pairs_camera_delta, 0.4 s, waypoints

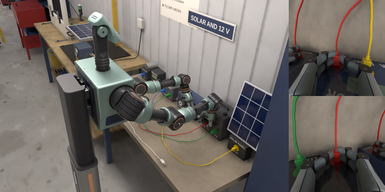R 376 180 1706, -9 65 75, -49 -68 54, 8, tips 0 -14 144, 12 8 145, -12 12 146. L 302 111 1818, 21 93 29, -41 -19 89, 7, tips 0 13 144, 12 -9 145, -12 -13 146. Base. Camera 1964, -1 -85 -52

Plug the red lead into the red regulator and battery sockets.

R: position x=-3 y=+2 z=-2 rotation rx=+0.4 ry=+0.5 rz=-0.5 grip=-8 thumb thumb_x=+0 thumb_y=+23 thumb_z=-12 index index_x=+0 index_y=-18 index_z=-9 middle middle_x=+0 middle_y=-19 middle_z=-9 | L: position x=-4 y=+2 z=-1 rotation rx=+0.5 ry=-0.2 rz=-0.8 grip=-7 thumb thumb_x=+0 thumb_y=-23 thumb_z=-12 index index_x=+0 index_y=+17 index_z=-8 middle middle_x=+0 middle_y=+20 middle_z=-9 | base forward=+1 left=+0 turn_left=+0.0
